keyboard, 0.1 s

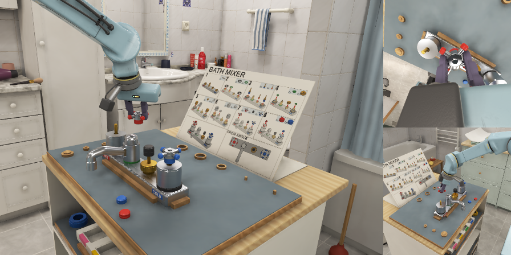R -147 213 769, 6 94 34, 99 0 -17, 27. Base. Camera 1179, 1 30 95, 100 -4 0

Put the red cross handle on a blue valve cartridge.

> a16 r2 w5 q1 x27
